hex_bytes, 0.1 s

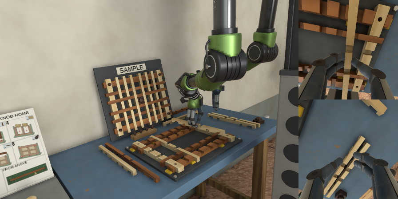R 378 411 1275, -1 100 3, 24 -3 97, 24, tips 0 -21 145, 12 20 146, -12 20 147. L 205 415 1036, 1 100 0, 73 -1 68, 10, tips 0 14 145, 12 -14 146, -12 -14 147. Base. Camera 494, -2 25 97, 100 8 0

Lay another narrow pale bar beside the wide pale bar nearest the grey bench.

7CB7EC7FE7CE81F717CEA8008008008008008008008008008066DD7FF7FC80C820FFF800800800800800800800800800800800800
